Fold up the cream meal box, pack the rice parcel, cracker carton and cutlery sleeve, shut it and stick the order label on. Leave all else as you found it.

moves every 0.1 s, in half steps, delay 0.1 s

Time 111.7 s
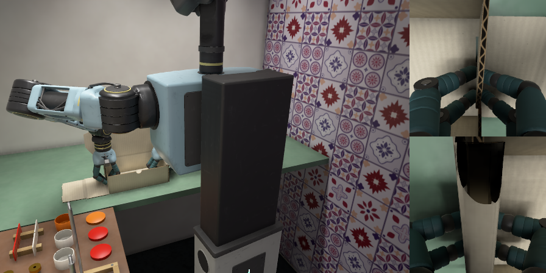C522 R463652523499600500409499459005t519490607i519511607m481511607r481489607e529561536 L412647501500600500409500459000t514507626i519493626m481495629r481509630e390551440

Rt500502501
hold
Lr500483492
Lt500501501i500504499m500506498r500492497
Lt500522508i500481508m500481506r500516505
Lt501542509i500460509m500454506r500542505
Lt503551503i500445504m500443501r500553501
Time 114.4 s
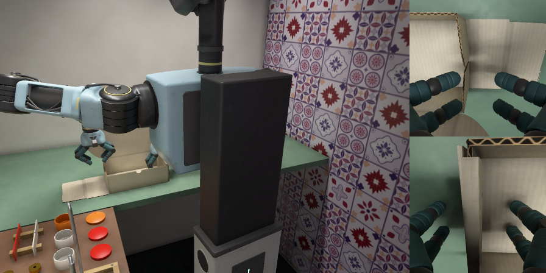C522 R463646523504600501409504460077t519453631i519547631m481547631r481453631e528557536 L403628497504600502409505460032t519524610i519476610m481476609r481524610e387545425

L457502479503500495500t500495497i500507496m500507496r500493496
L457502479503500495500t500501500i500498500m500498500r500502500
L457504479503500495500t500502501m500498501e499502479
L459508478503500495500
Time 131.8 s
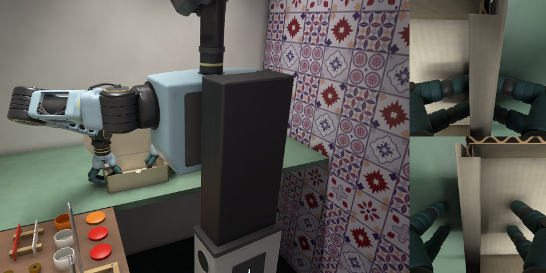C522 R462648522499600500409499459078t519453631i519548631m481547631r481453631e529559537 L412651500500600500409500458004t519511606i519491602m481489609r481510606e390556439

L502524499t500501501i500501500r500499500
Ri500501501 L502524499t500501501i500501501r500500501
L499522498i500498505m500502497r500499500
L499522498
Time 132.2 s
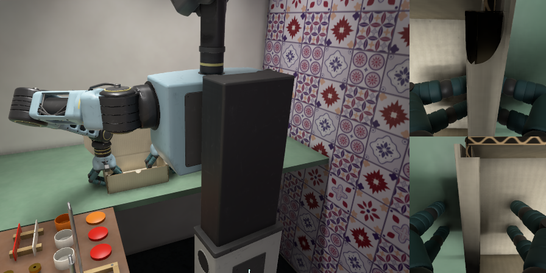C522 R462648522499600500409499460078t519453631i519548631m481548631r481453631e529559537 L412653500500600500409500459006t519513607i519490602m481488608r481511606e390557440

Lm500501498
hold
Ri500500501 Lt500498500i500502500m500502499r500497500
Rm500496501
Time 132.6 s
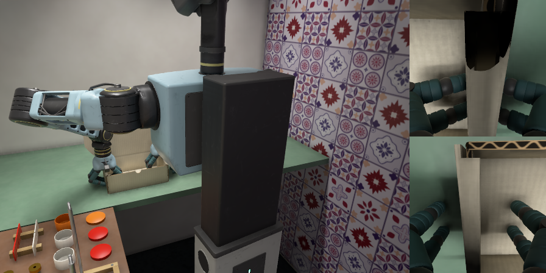C522 R462648522499600500408499460078t519453631i519548631m481548631r481453631e529559537 L412653500500600500409500459007t519512607i519489607m481489607r481511606e390557440

L499518498i500501500
R502516499 L502510499
R502510499 L502500499
R502500499 L502494499
R506492500i500500501m500496501 L504490501
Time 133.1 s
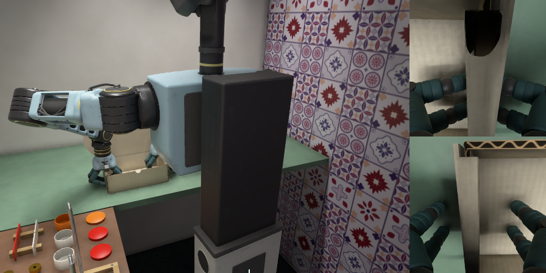C522 R462647522501600500409501459078t519453631i519547631m481547631r481453631e529559536 L412652500500600500409500459007t519512608i519489607m481489607r481511607e390557439

R526492502e503484503 L522490503i500501499e504492511
R546494505i500499500e525480513 L544492506e508494523
R560498509m500500499e537482517 L560496509e510496530
R563498512m500502499 L565498512
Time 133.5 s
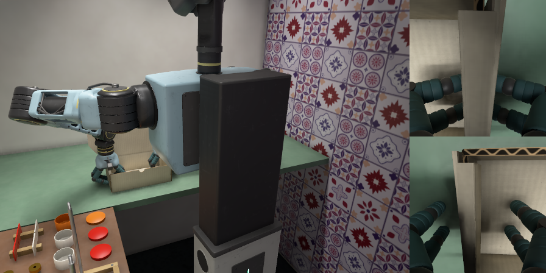C522 R468646523503600502409503460078t519453631i519547632m481544632r481453631e533555538 L417651501500600500409500459007t519512608i519489607m481489608r481511608e391556442

R565500512i500500499m500503499 L565500512
R563500510 L563500510
R561502511 L563500510
R563500510 L563498510
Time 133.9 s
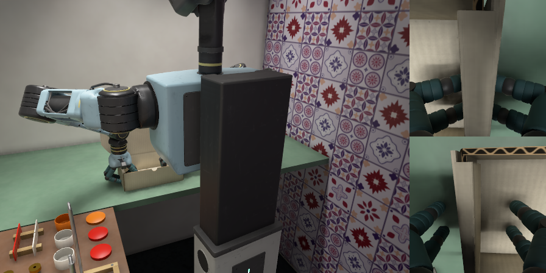C522 R479646526503600502409504459077t519453631i519547631m481547631r481453631e542553542 L429651504500600499409500459007t519512608i519488607m481489608r481511607e394557448

R563500510 L563500512
R558500510 L559500512
R541502507 L541500507r500497498
hold
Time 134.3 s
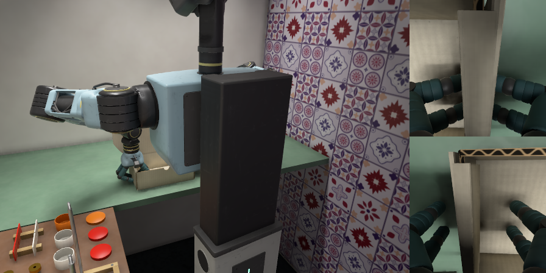C522 R489646528503600502409504460077t519453631i519547631m481547631r481453631e551552543 L439651506500600499409499459007t519512608i519488607m481489608r481511607e397558454

hold
hold
hold
hold
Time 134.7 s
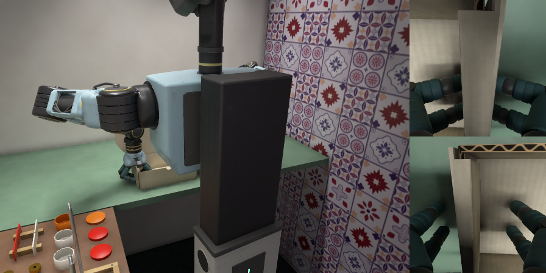C522 R490647528504600502409504460077t519453631i519547631m481547631r481453631e552552543 L439651506500600499409500459007t519512608i519488607m481489608r481511607e398558454

hold
L503498497
hold
hold
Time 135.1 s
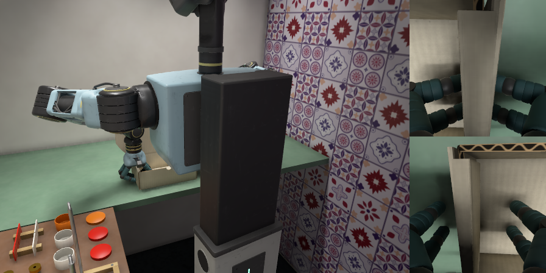C522 R490647528504600501409504460077t519453631i519547631m481547631r481453631e552552543 L439651506500600499409500459007t519512608i519488607m481489608r481511607e398558454

hold
Lr500498499
R502492499e498488501 Lt500499500i500501500m500501500r500499500
R502458499499500503500 L501496497t500501500i500499500m500499500r500501500
R502418499499500504500 L501492497t500504500i500497500m500497500r500503500e501490504
R502390499497500505500 L501482497t500506500i500495500m500495500r500505500
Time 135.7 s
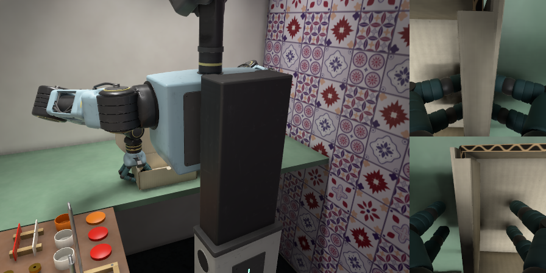C522 R490642528503600501409503460077t519453631i519547631m481547631r481453631e554548543 L439651506500600499409500459008t519512608i519488608m481488608r481512608e397558454

R502390499497498505500 L502468499t500514503i500486503m500485503r500515503
R502424499 L502438499t500515506i500484506m500484506r500517506
R502462499 L500408500
L500388500
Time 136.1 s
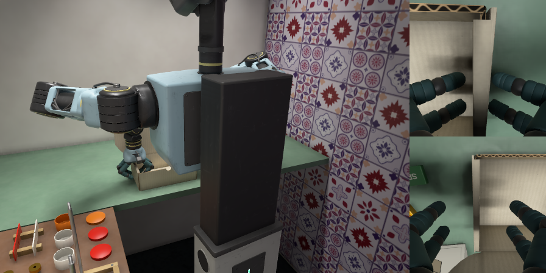C522 R490626528500600500409500459078t519453631i519547631m481547631r481453631e559541543 L440643506500600500409500459036t519527612i519474612m481474612r481526612e396552452

R499498498 L501390497i500497502
L501422497r500501501e493462485
hold
hold
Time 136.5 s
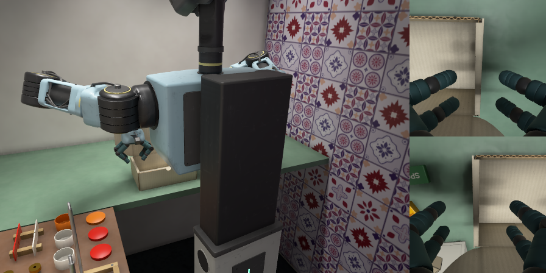C522 R490625528500600500409500459078t519453631i519547631m481547631r481453631e559541543 L439626506500600500409500459044t519530614i519470614m481470614r481530614e394545449

hold
L501500497
Lt500505505i500495505m500495505r500505505
Lt500516514i500484514m500484514r500516514
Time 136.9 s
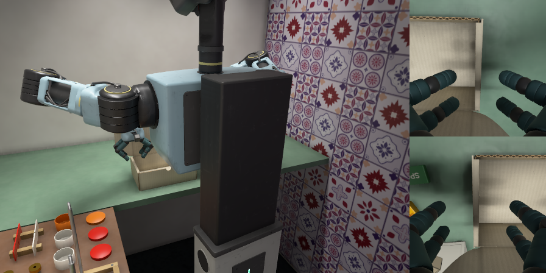C522 R490625528500600500409500459078t519453631i519547631m481547631r481453631e559541543 L439626506500600500409500459046t519531615i519469615m481469615r481531615e394545449

Lt500528516i500472516m500472516r500528516
Lt500526511i500471511m500471511r500529511
Li500482505m500482505r500518505
Lt500509500i500490501m500489501r500511501
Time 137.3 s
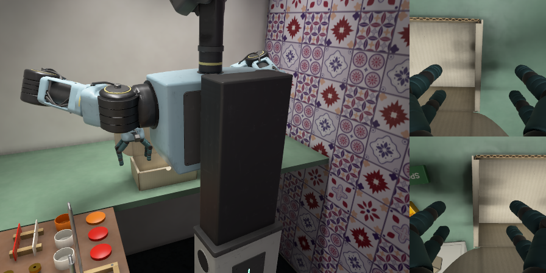C522 R490625528500600500409500459078t519453631i519547631m481547631r481453631e559541543 L439626506500600499409500459103t519560631i519441631m481441631r481559631e394545449

hold
hold
Rt500499500
Rt500492500i500508500m500508500r500492499
Rt500476496i500524496m500524496r500476496
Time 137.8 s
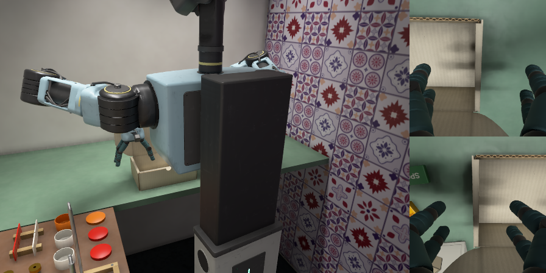C522 R490625528500600500409500459078t519453631i519547631m481547631r481453631e559541543 L439626506500600499409500459112t519566631i519434632m481434631r481567631e394545449

Rt500464489i500538488m500538488r500462488
Rt500463482i500539482m500539482r500461482
Rt500476485
hold
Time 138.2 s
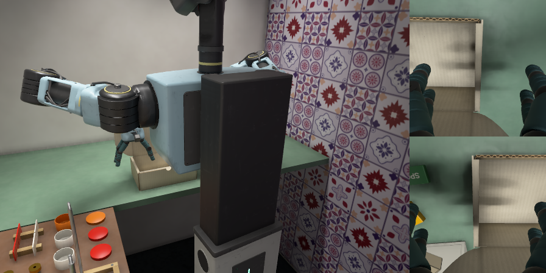C522 R490625528500600500409500459112t519412618i519586619m481586619r481414620e559541543 L439626506500600499409500459112t519566631i519434632m481434631r481567631e394545449

Rt500495496
hold
R506498498500504500500t500506504i500493505m500493505r500506505 L504494494500498500500
R523496499504524499500t500513509i500487509m500487509r500513509 L516470471500490500500
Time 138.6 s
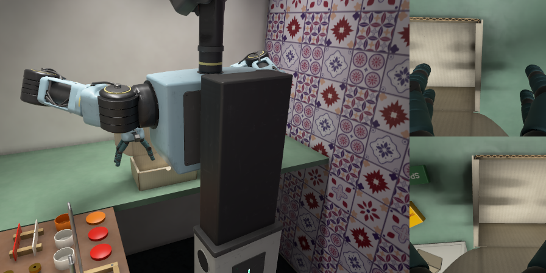C522 R490625528500600500409500459112t519407614i519593614m481593614r481406613e559541543 L439626506500600499409500459112t519566631i519434632m481434631r481567631e394545449

R542494500508546497500t500513508i500487508m500487508r500513508 L527446449500482500500
R557492500509560497500t500512507i500488507m500488507r500511506 L524452454500484500500
R561492500511564496500t500506504i500491506m500491506r500510506e540486495 L514474472
R560492503511566494500t500505504i500494504m500494504r500505504e533486493 L504492492500498500500
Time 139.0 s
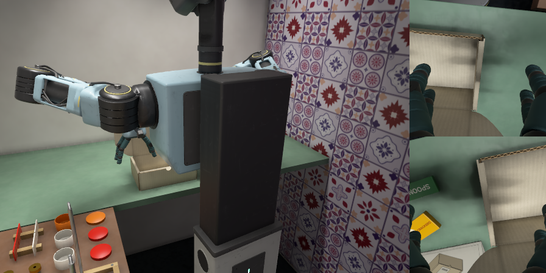C522 R498624528502600504401503486112t519423624i519579623m481578624r481420623e566540542 L443618499500600500413500451112t519566631i519434632m481434631r481567631e393542445

R558492504511566494500t500501500i500499500m500499500r500501500
R556492504511566494500t500507503i500490504m500490504r500509504 L500500500
R556490504511566494500t500501500i500499500m500499500r500502501
R552490510511566494500
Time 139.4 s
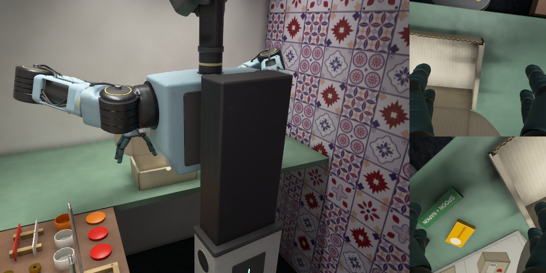C522 R508623529508599509404505528112t519428627i519572627m481571627r481427626e573538541 L443618499500600500413500451112t519566631i519434632m481434631r481567631e393542445

R548490517511566494500i500503499
R542490526511566494500t500499500e523494492
R536488532511566494500
R530486538511564494500m500501500
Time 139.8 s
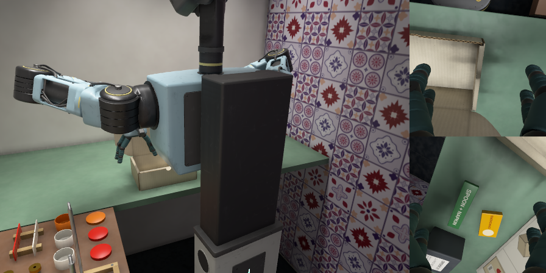C522 R517621533515598510424504565112t519426626i519574626m481573626r481426626e579538539 L443618498500600500413500451112t519566631i519434632m481434631r481567631e393542445

R529486543511566494500
R527486544511566494500
R527486542511562494500
R518490528507542496500
